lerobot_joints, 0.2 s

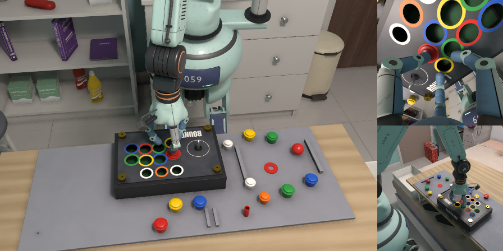R joints 14 27 124 8 20 143, 383 -97 861, 5 0 -100, -96 -27 -5, 42, tips 0 -27 145, 26 15 147, -26 15 146. Torso joints 283. Base. Camera 1059 -87 1583, -71 4 -70, 5 100 1
{"j1.pos": 14.0, "j2.pos": 27.0, "j3.pos": 123.7, "j4.pos": 8.2, "j5.pos": 19.5, "j6.pos": 142.7, "grip.pos": 29, "thumb_x.pos": 0.0, "thumb_y.pos": -27.2, "thumb_z.pos": 144.6, "index_x.pos": 25.7, "index_y.pos": 14.7, "index_z.pos": 146.8, "middle_x.pos": -25.8, "middle_y.pos": 14.8, "middle_z.pos": 146.3, "t1.pos": 283.0, "forward.pos": 0.0, "left.pos": 0.0, "turn_left.pos": 0.0}

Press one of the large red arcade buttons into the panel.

{"j1.pos": 13.4, "j2.pos": 26.7, "j3.pos": 122.0, "j4.pos": 3.7, "j5.pos": 23.8, "j6.pos": 147.6, "grip.pos": 33, "thumb_x.pos": 0.0, "thumb_y.pos": -34.3, "thumb_z.pos": 150.3, "index_x.pos": 24.9, "index_y.pos": 14.1, "index_z.pos": 146.7, "middle_x.pos": -26.2, "middle_y.pos": 15.0, "middle_z.pos": 146.3, "t1.pos": 282.2, "forward.pos": 0.0, "left.pos": 0.0, "turn_left.pos": 0.0}
